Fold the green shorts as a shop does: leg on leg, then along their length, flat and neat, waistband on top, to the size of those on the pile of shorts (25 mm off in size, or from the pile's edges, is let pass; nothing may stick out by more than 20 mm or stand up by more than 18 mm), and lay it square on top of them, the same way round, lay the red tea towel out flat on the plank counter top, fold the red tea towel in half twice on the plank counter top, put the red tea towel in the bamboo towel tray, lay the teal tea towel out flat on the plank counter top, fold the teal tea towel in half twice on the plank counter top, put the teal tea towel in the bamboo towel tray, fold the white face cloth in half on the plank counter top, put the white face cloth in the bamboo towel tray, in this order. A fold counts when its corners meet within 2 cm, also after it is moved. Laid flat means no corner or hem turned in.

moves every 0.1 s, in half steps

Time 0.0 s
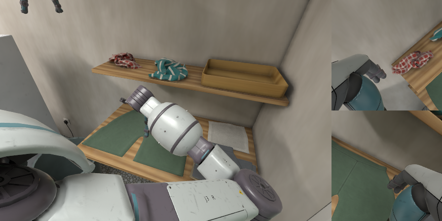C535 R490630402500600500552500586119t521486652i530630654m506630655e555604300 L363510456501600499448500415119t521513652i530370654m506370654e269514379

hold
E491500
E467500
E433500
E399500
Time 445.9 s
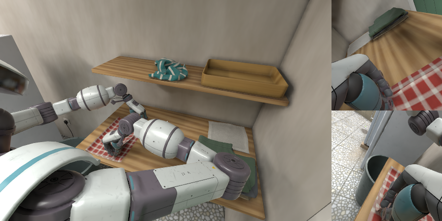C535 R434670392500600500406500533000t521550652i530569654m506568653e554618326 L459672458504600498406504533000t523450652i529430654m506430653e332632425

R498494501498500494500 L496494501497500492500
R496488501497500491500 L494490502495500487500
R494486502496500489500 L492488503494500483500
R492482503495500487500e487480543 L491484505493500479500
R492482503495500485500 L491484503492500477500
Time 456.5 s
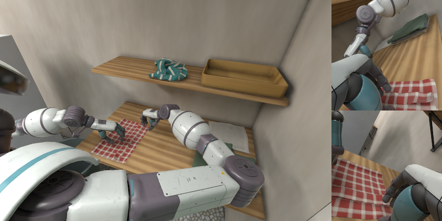C535 R473663444481596518432474569032t522532653i530584655m506584655e559613318 L435665407525597508407526473031t522467653i530415655m506415654e283643398

R440510576503510501500e464518580 L555508434501486497500t500501500i500501500m500501500
R441508569504508499500e464516574 L555506439499490498500
R449506556502506499500e470512559 L546504450499492498500t500503501
R461504541502506499500 L534504465
R479502520 L519502481502498499500
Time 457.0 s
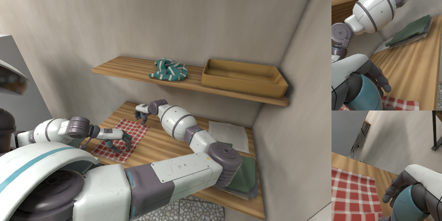C535 R460665459482596520437473573032t522532653i530584655m506584655e551616336 L446666394526596509410527466032t522468653i530416655m506416655e300659396

hold
R500500500
L500500500
L500502500
R500502500
Re499496498 L500502500e496494495
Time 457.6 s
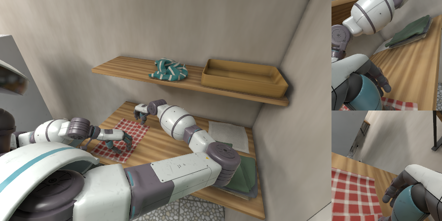C535 R460665460482596520437473573032t522532653i530584655m506584655e550616337 L447666394526596510410528466032t522468653i530416655m506416655e301660396

Re497490497 Le493486492
R500500500e497486497 Le492480488
Re495484498 Le491480486
R497504499e494482496 L500504500e488476485
Re492478496 Le488470483
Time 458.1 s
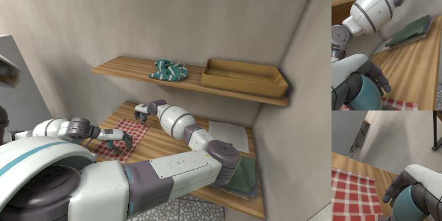C535 R460665459482596521437473573032t522532653i530584655m506584655e549613336 L447666394526596510410528466032t522468653i530416655m506416655e299655393

R500502500e490474497 Le486466479
R502504499e490472495 Le486462479
Re490470495 Le486460479
Re488472496 Le488460479
Re486470496 L499504498498500501500e488460479
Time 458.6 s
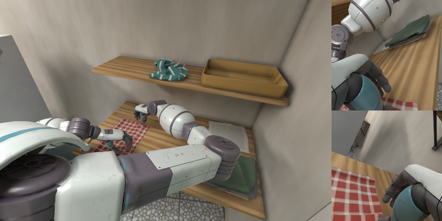C535 R460666459482596521437473573032t522532653i530584655m506584655e546605335 L447667394526596510410528466032t522468653i530416655m506416655e296645388

Re486468496 Le490458478
Re484468497 L498500501e491456480
R499500498e484470497 Le492458482
Re484474497 Le494462483
Re486476496 L500500500e495466485
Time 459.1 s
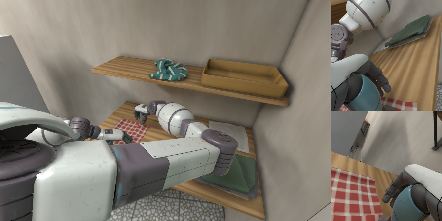C535 R460666459482596520437473573032t522532653i530584655m506584655e542598335 L447667394525596509410527466032t522468653i530416655m506416655e294634383

R500498500e487480498 L502498499e496472489
Re490484497 Le497478492
R501498502 L500496500
R501496502e496492499 Le499490496
R500496500e497494499
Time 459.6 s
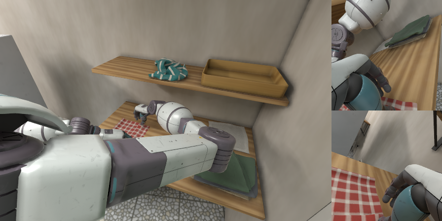C535 R460666459482596520437473573032t522532653i530584655m506584655e540595334 L447667394525596509410527466032t522468653i530416655m506416655e293630381

Re500494500 L501496502
hold
hold
R501494504
L501500502
